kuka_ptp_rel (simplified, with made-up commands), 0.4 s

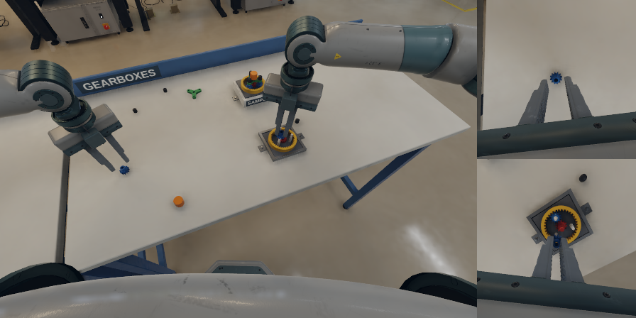R joints 88 33 -91 114 -93 89 -80, 534 -115 82, 0 -1 -100, -31 -95 1, 13. L joints 88 70 -98 132 82 -83 107, 434 352 52, 0 0 -100, 70 -71 0, 32. Torso joints 734. Base. Camera 125 3 566, 54 1 -84, 2 -100 0

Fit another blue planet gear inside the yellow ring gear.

R: PTP_REL {A1 -1.06, A2 -0.02, A3 -0.60, A4 -0.22, A5 -1.28, A6 -0.71, A7 -0.13}
R: GRIP(0.0)
